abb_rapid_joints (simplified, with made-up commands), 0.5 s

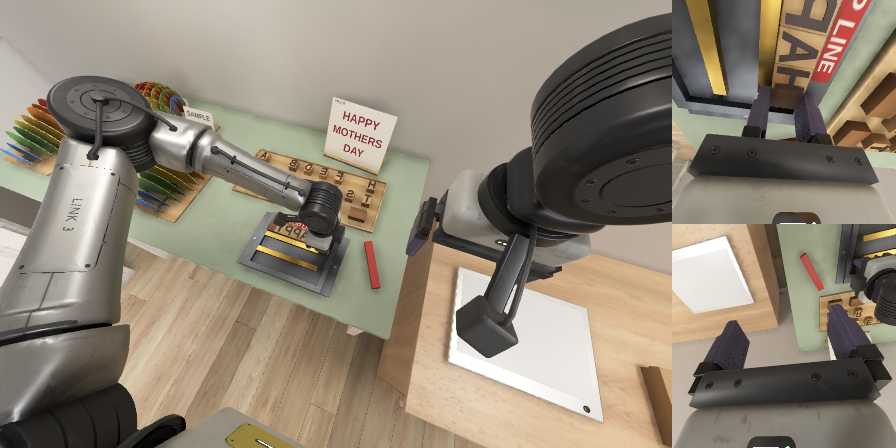R joints 117 31 -85 120 120 -94 91, 360 -80 319, 0 0 -100, 0 100 0, 94. L joints 102 34 -121 119 87 -65 -5, 428 133 31, 1 0 -100, 100 2 1, 31. Torso joints 298. Camera 220 23 568, 44 17 -88, 36 -93 0
T_ROB_R: MoveAbsJ [117.1,31.5,-85.1,120.1,119.7,-94.4,90.8], v10, fine, tool0;
T_ROB_R: g_MoveTo 94.0;
T_ROB_L: MoveAbsJ [101.7,33.7,-120.6,119.1,86.6,-64.5,-5.4], v10, fine, tool0;
T_ROB_L: g_MoveTo 31.2;
Set_torso [298.0];

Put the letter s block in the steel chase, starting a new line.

T_ROB_L: MoveAbsJ [101.6,33.7,-120.6,118.9,86.9,-64.5,-5.8], v10, fine, tool0;
T_ROB_L: g_MoveTo 46.2;
